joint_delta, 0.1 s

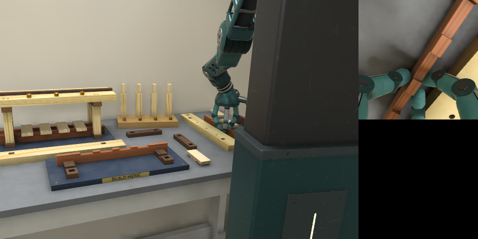R joints 6 38 32 -43 -63 -90, 562 -117 22, 0 0 -100, -21 98 0, 16, tips 0 -20 152, 11 6 153, -14 8 152. Torso joints 811. Base. Camera -624 361 425, 93 -23 -28, -23 -97 5

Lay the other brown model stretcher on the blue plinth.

R500500500500500500496t500501499i494497499m498501500 B500500500
